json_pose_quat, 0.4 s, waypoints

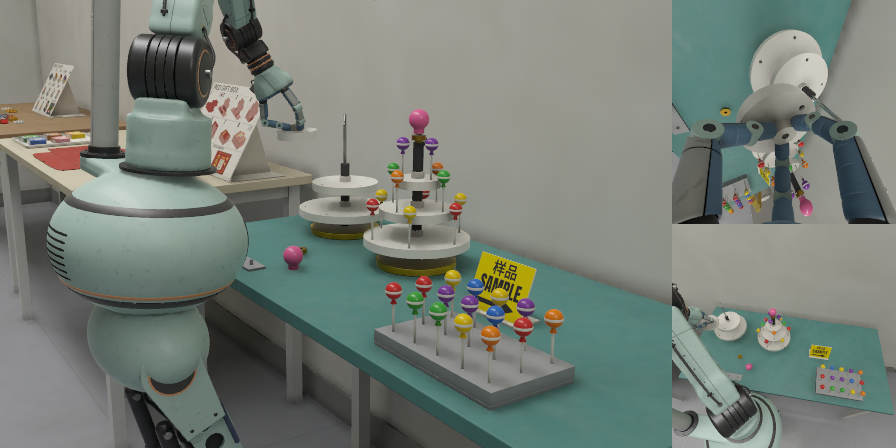R 412 326 265, 43 -22 -87, 77 -41 49, 20, tips 0 -17 134, 17 7 144, -18 7 144. Base. Camera -503 -1315 499, 51 82 -24, 85 -53 0
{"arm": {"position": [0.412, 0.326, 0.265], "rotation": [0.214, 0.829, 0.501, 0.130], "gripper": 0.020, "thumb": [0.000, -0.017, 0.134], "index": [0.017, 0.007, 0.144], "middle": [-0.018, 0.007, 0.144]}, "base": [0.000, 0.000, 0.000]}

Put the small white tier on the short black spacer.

{"arm": {"position": [0.486, 0.299, 0.327], "rotation": [0.216, 0.883, 0.406, 0.097], "gripper": 0.005, "thumb": [0.000, -0.014, 0.133], "index": [0.001, 0.001, 0.135], "middle": [-0.001, 0.001, 0.135]}}
